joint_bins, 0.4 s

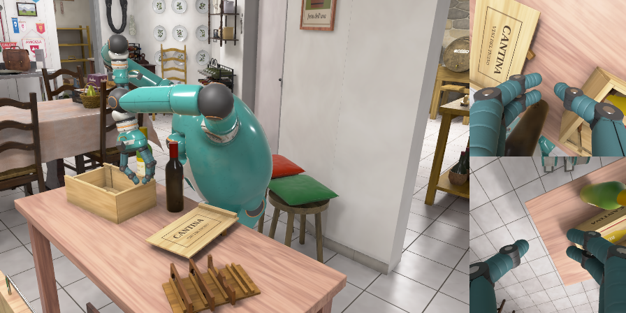R joints 134 68 -62 119 129 -103 -1, 329 -120 1129, 0 0 -100, -1 100 0, 45, tips 0 -32 146, 12 30 147, -12 30 147. L joints 143 93 -108 124 -68 97 17, 366 321 1002, -14 20 -97, 78 -58 -23, 14, tips 0 16 145, 12 -15 146, -12 -15 146. Torso joints 413. Base. Camera 583 1385 1441, -42 -85 -33, -90 43 3

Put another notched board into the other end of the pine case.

128 128 128 128 128 128 128 91 128 128 128 128 128 128 128 128 128 131 204 144 120 111 155 118 29 128 128 128 128 128 128 128 128 128 128 128 128 128
